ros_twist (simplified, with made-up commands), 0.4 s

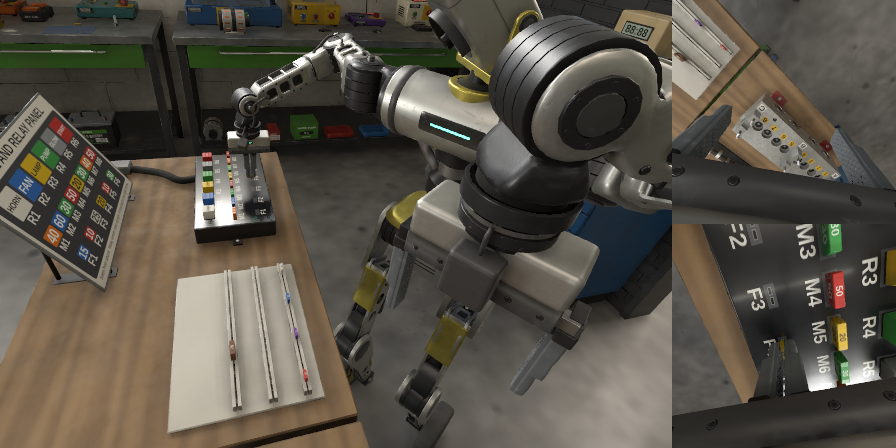R 106 -554 49, 0 0 -100, 83 -55 0, 4. L 464 192 368, 0 0 -100, 0 100 0, 110. Base. Camera 695 229 634, -62 -48 -62, -65 75 8

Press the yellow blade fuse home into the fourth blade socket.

right_twist: {linear: {x: 0.000, y: 0.000, z: -0.017}, angular: {x: 0.00, y: 0.00, z: 0.00}}
right_gripper: {position: 0.000}
left_twist: {linear: {x: 0.000, y: 0.000, z: 0.000}, angular: {x: 0.00, y: 0.00, z: 0.00}}
left_gripper: {position: 0.110}
cmd_vel: {linear: {x: 0.000, y: 0.000}, angular: {z: 0.000}}
